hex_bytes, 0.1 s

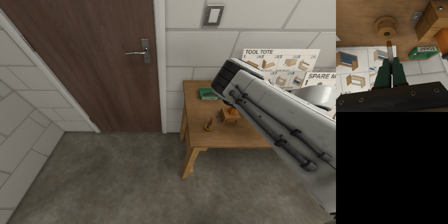R 459 445 448, -19 72 67, -96 0 -27, 10. Base. Head -25 50. Camera 555, 0 77 64, 100 0 0

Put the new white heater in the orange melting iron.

74D87474A8557FE857FF6800800800800800
